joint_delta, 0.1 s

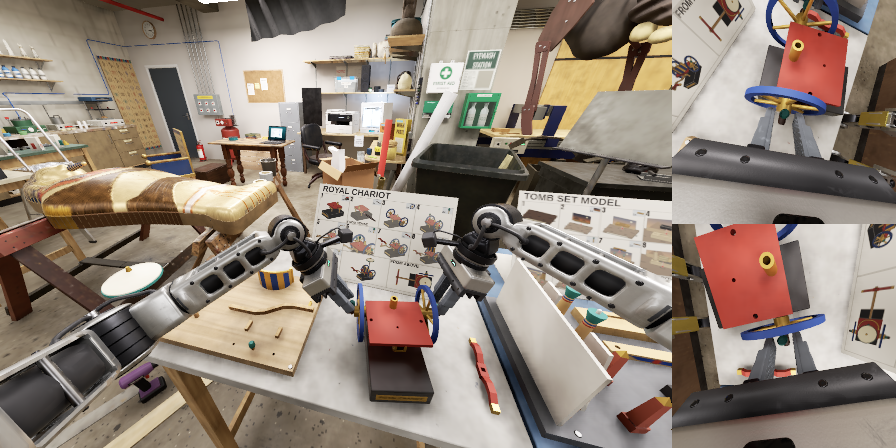R joints 72 33 -69 80 -93 90 -55, 508 -132 104, -6 26 -96, 99 17 -1, 24. L joints 50 32 -47 96 -103 81 -32, 478 62 102, 8 -57 -82, -99 -16 2, 26. Torso joints 470. Base. Camera 129 18 490, 86 17 -49, 20 -98 0

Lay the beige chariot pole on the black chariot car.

R525505514507520527516500 L515525516518525526508502 B500500500
